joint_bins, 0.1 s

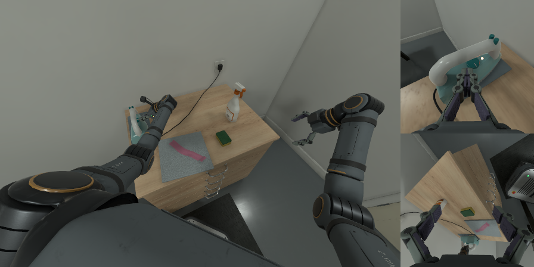R joints 43 14 75 34 -107 84, 634 -230 218, 20 36 -91, -95 -15 -27, 106. L joints 33 18 60 -40 -98 -89, 520 548 127, -22 79 -58, 96 27 0, 0. Torso joints 763. Camera 126 27 693, 58 22 -79, 36 -93 0

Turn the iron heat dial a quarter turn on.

128 128 128 128 128 128 255 128 128 128 128 128 128 1 128
